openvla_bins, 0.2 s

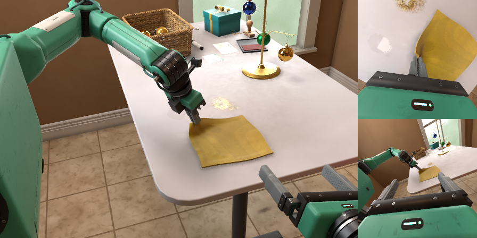R 194 89 569, -25 -46 85, 95 4 30, 110. L 48 -1 1033, 34 62 71, 65 38 -65, 3. Camera 1373, -7 -83 -55

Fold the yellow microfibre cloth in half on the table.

128 128 128 128 128 128 255 130 127 114 130 150 142 0
